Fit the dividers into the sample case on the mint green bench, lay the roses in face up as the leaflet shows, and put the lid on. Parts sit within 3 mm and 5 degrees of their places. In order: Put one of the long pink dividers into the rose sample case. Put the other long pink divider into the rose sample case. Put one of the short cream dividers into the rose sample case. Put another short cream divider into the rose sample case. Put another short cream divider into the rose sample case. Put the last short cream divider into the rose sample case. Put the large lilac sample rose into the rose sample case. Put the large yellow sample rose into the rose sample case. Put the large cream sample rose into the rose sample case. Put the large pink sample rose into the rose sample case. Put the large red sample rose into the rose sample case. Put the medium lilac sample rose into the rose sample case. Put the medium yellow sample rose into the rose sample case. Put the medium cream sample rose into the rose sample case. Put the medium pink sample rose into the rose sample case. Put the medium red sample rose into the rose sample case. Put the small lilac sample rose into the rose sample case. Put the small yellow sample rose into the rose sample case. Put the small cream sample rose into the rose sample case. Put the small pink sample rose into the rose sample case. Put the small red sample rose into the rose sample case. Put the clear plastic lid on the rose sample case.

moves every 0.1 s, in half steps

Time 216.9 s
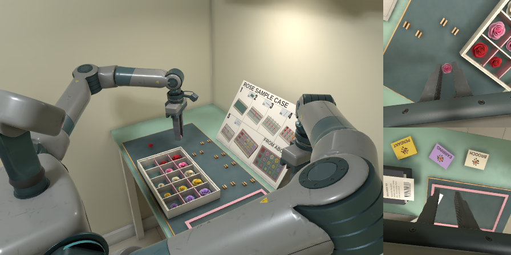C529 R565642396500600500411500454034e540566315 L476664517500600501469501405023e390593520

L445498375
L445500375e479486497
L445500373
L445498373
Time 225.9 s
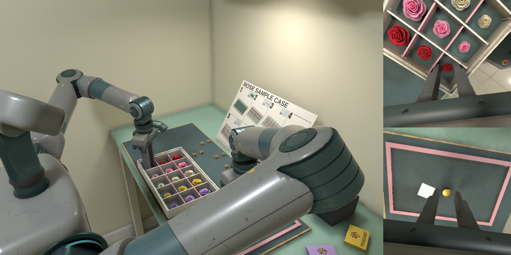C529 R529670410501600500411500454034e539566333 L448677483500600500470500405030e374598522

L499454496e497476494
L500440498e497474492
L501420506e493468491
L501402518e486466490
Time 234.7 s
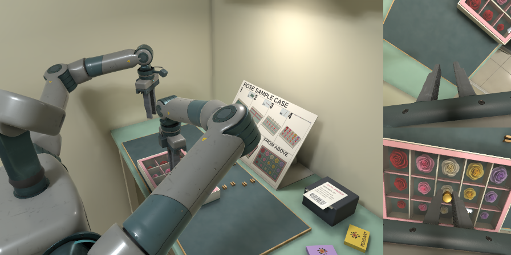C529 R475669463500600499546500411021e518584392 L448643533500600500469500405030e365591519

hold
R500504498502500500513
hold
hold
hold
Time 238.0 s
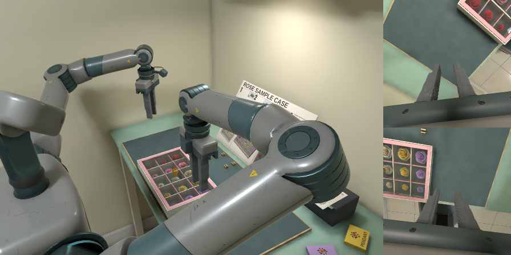C529 R498641413500600500546500411034e539567339 L448643534500600500469500405030e365592519

done
